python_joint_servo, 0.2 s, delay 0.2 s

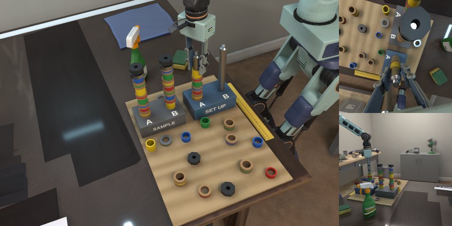R joints 3 31 22 97 -14 55 -12, 527 113 214, 0 0 -100, 58 -81 0, 32. Torso joints 381. Camera 767 851 834, -12 -67 -74, -96 26 -8
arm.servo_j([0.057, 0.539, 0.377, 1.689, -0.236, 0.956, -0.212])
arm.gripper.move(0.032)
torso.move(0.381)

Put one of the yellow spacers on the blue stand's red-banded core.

arm.gripper.move(0.058)
